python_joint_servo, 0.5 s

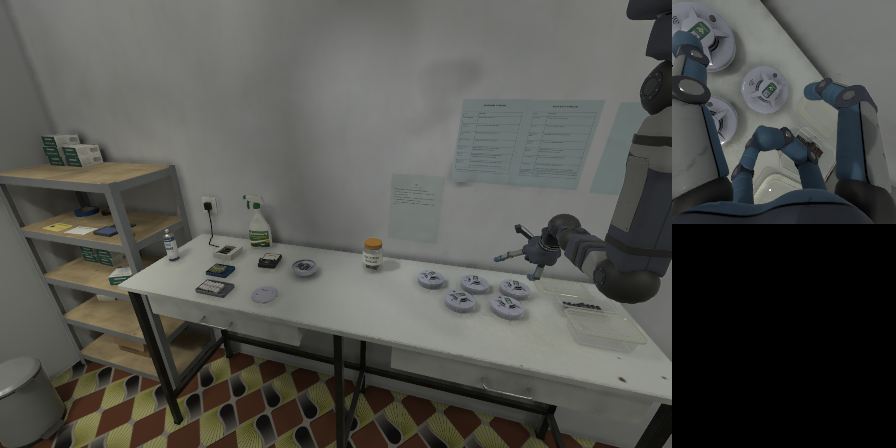R joints -2 -12 108 1 -61 92, 375 11 144, 57 1 -82, 0 -100 -2, 67, tips 0 -103 138, 41 0 147, 0 -21 94, -41 0 147. Torso joints 642. Base. Camera -658 391 693, 88 26 -40, 28 -96 -2
arm.servo_j([-0.042, -0.212, 1.892, 0.022, -1.067, 1.602])
arm.gripper.move(0.067)
arm.move_thumb(0.000, -0.103, 0.138)
arm.move_index(0.041, 0.000, 0.147)
arm.move_middle(0.000, -0.021, 0.094)
arm.move_ring(-0.041, 0.000, 0.147)
torso.move(0.642)
base.move(0.000, 0.000, 0.000)

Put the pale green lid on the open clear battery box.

arm.servo_j([-0.044, -0.212, 1.892, 0.022, -1.067, 1.603])
arm.gripper.move(0.066)
arm.move_middle(0.000, -0.020, 0.094)
base.move(-0.001, -0.100, 0.000)
